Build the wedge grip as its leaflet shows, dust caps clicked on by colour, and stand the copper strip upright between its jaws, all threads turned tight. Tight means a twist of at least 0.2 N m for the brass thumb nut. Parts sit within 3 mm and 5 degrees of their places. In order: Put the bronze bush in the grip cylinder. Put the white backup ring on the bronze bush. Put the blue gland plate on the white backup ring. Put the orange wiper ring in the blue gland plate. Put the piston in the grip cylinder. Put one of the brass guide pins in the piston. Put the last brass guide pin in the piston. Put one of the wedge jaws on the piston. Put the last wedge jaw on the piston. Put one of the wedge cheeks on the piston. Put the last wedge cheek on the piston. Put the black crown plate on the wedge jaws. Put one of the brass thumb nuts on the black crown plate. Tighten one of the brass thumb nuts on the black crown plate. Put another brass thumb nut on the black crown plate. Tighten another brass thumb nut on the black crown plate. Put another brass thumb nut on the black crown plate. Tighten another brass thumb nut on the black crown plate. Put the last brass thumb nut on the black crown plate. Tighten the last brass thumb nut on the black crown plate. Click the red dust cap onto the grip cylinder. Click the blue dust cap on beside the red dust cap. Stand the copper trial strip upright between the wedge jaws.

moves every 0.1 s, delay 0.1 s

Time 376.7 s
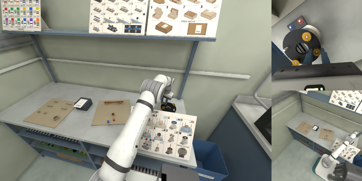C536 R561661427500600500427500569025e517572351 E423536

R499499500500555499500
R499499500500554499500
R499499500500554500500
R499499500500554500500
R499499500500555500500
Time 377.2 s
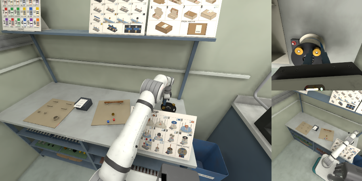C536 R561661427500600500527500596025e517572351 E423536

R499499500500555500500
R499499500500554500500
R499499500500554500500
R499499500500555500500
R499499500500553500500
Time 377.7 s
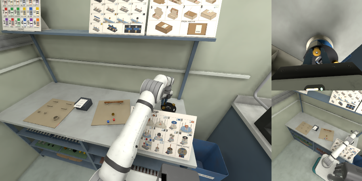C536 R561662427500600500595500530025e517572351 E423536

R499499500500542500500
R500499500500530500510
R500499500500516500506
R500499500500503500500
R500499500499490500500
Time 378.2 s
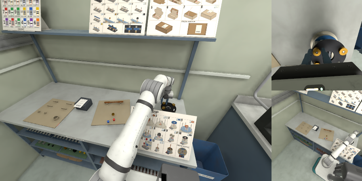C536 R561661427500600500599500484031e517572351 E423536

R500500500499478500500
R499500500500464500500
R499500500501452500500
R500500500500447500500
R500500500500446500500
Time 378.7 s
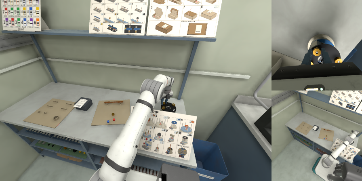C536 R561661427500600500591500542031e517572351 E423536

R500500500500446501500
R500499499500446501500
R500500500500446500500
R500500500500445500500
R500500500500445500500
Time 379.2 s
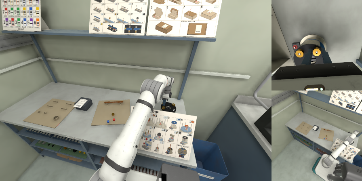C536 R561661427500600500516500599031e517572351 E423536

R500500500500446500500
R500500500500446500500
R499500500499446500500
R500499500499446500500
R500500500500445501500
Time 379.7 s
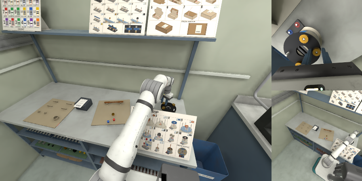C536 R561661427500600500426500568031e517572351 E423536

R500500500500445501500
R500500500500446500500
R500499500500446500500
R500500500500446500500
R500500500500446500500
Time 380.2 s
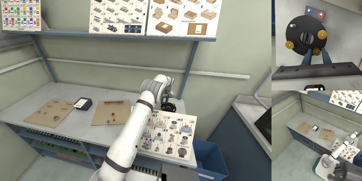C536 R561661427500600500403500476031e517572351 E423536

R499500500500446500500
R499499500500446500500
R500500500500445500500
R500500500500445501500
R500500500500446501500
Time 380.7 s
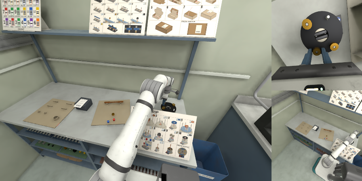C536 R561661427500600500467500406031e517572351 E423536

R500500500500446500500
R500500500500448500500
R500499500500458500500
R500500500500471500483
R500500500500484500500
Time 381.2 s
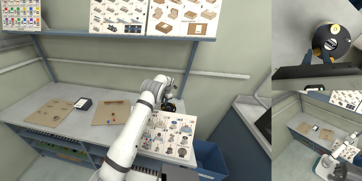C536 R561661427500600500550500414031e517572351 E423536

hold
hold
hold
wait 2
R500499500500510500500
R500499500500522500500
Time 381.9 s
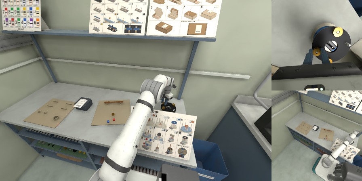C536 R561661427500600500558500419025e517572351 E423536

R500499500500536500500
R500499500500547500500
R500499500500553499500
R500499500500554499500
R500499500500555499500
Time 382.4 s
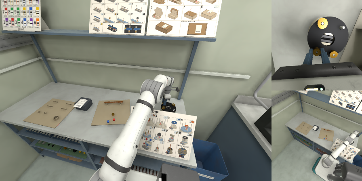C536 R561661427500600500494500400025e517572351 E423536

R500499500500555500500
R500499500500554500500
R500499500500554499500
R500499500500555499500
R500499500500555500500
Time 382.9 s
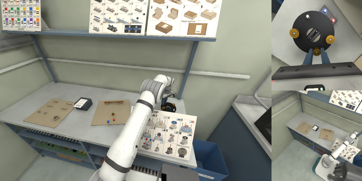C536 R561661427500600500409500459025e517572351 E423536

R500499500500554500500
R500499500500554500500
R499499500500554499500
R499499500500555499500
R499499500500555499500
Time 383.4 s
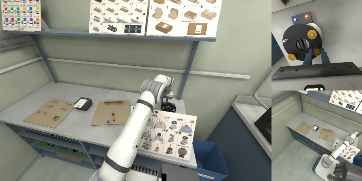C536 R561661427500600500415500553025e517572351 E423536

R499499500500554500500
R500499500500554500500
R500499500500555500500
R500499500500555499500
R500499500500554499500
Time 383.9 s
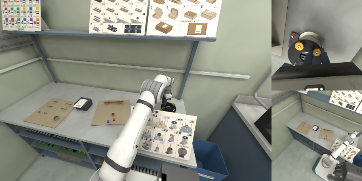C536 R561661427500600500488500599025e517572351 E423536

R500499500500554499500
R499499500500555500500
R499499500500555500500
R500499500500554500500
R500499500500554499500
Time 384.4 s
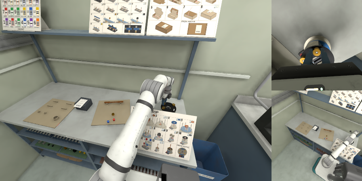C536 R561662427500600500576500564024e517572351 E423536

R500499500500553499500
R500499500500543499500
R500499500500530499510
R500499500500515499508
R499499499500503500500
